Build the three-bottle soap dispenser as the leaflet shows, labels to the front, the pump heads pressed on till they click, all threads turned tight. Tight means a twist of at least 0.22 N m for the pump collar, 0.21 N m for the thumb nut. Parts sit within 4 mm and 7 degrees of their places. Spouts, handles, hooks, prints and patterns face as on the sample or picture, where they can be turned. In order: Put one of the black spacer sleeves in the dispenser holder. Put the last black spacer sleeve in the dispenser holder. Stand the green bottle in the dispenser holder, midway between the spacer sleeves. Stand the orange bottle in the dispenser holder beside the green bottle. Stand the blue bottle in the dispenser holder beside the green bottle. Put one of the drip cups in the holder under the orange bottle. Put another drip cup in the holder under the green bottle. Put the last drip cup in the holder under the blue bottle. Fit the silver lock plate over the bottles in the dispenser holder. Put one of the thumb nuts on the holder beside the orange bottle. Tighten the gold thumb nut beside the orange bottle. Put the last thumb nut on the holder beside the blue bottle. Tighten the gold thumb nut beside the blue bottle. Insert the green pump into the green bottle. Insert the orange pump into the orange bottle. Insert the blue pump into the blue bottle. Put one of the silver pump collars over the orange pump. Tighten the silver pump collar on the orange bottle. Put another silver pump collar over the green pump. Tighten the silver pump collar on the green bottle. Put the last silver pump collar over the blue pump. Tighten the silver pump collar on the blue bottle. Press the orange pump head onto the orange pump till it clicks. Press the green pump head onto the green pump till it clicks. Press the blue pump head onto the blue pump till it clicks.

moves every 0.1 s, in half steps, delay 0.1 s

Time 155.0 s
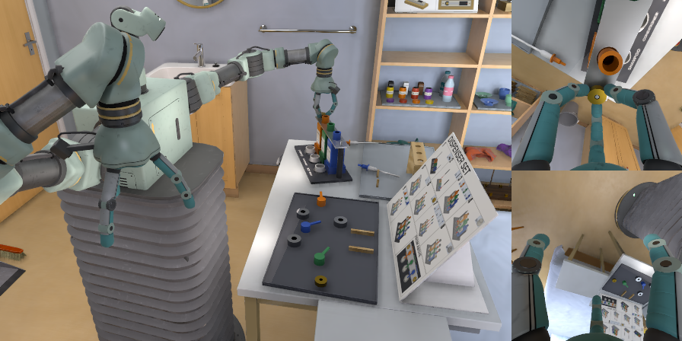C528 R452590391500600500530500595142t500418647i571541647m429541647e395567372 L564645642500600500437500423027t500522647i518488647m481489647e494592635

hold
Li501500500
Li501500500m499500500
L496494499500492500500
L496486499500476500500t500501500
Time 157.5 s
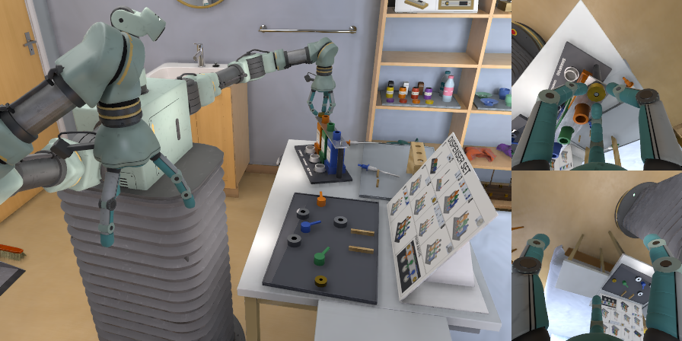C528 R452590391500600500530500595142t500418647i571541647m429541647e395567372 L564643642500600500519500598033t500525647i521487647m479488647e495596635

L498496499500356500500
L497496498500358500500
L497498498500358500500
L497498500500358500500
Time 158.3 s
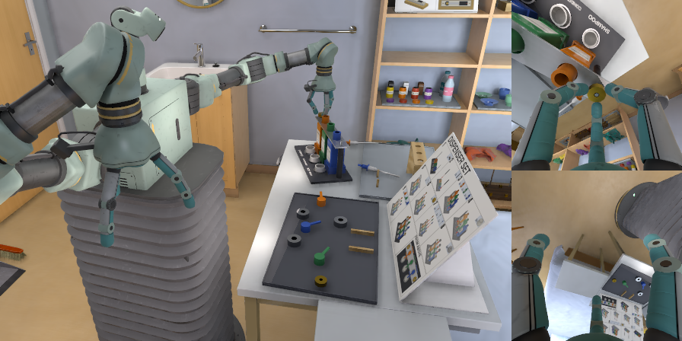C528 R452590391500600500530500595142t500418647i571541647m429541647e395567372 L564644642500600500403500524026t500521647i518489647m481490647e495599635

L498502499500488500500t500495498i494503497m506503497
Lt500487494i484508491m516509491
Lt500479489i476513484m525514484
Lt500484492i481510489m519511489
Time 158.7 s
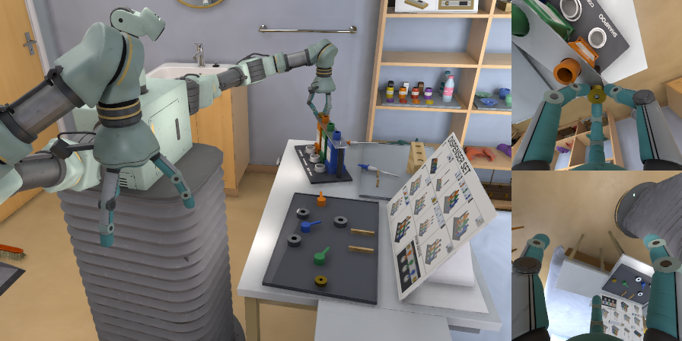C528 R452590391500600500530500595142t500418647i571541647m429541647e395567372 L564645642500600500401500515023t500520646i517491646m483491646e495599635

L497498500500508500500i481510489m519511489
L498498499500538500500t500486493i482509490m518510490
L498498499500576500500
L498498499500604500500
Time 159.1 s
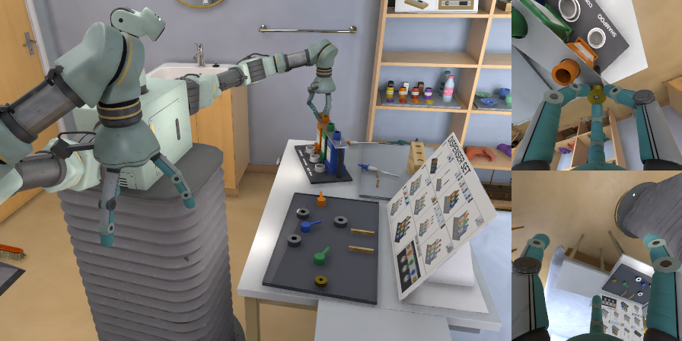C528 R452590391500600500530500595142t500418647i571541647m429541647e395567372 L564645642500600500403500525022t500520646i516490646m482492646e495599635

L498498499500614500500t500484493i482513489m521509489
L497498500500618500500t500482492i480515487m524509487
L498498499501618498500t500482491m524509486
L496498499500618500500i479515486m525510486
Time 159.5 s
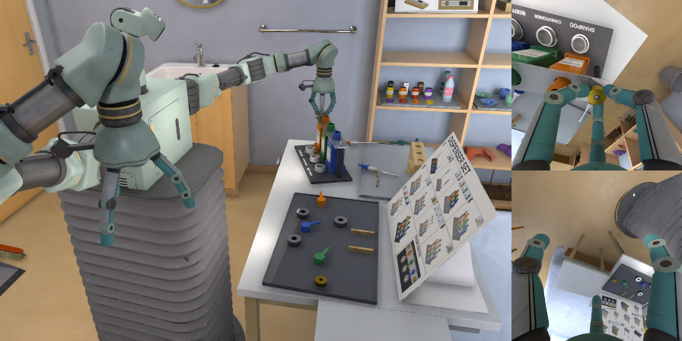C528 R452590391500600500530500595142t500418647i571541647m429541647e395567372 L564645642500600500439500579022t500519646i516490646m482492646e495598635

L497498498500618500500t500482491
L496498499500618500500t500480490i477516484m526511484
L497498498498616499500i477517484m527511484
L496498499498608499500m527510484
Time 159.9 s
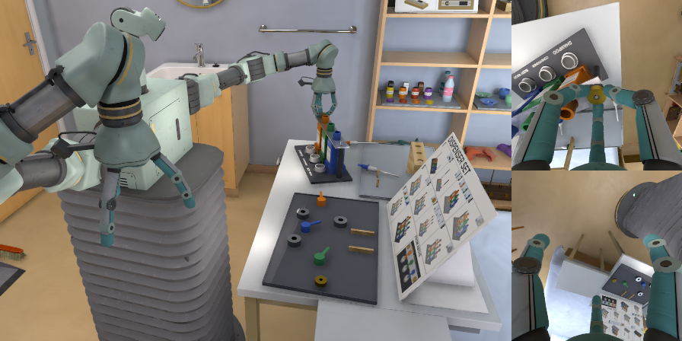C528 R452590391500600500530500595142t500418647i571541647m429541647e395567372 L564645642500600500502500600022t500519646i516490646m482492646e495597635

L496498499500598500500
L496498499500590500500
L496498499500586500500
L496498499500584500500
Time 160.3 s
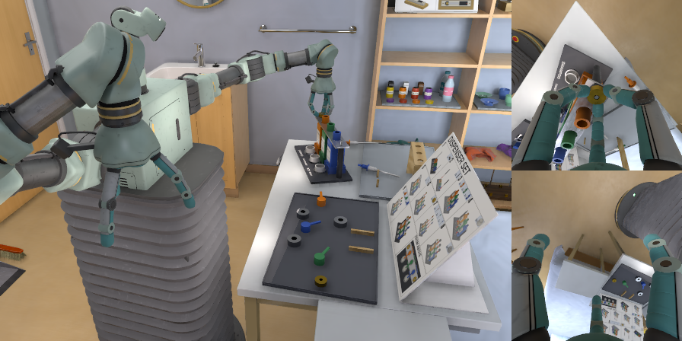C528 R452590391500600500530500595142t500418647i571541647m429541647e395567372 L564645642500600500556500583022t500519646i516490646m482493646e495596635

L496498499500584500500
L496498499500584500500i478518484m528509484
L496498499500584500500
L496498499500586500500i480521484m530504484
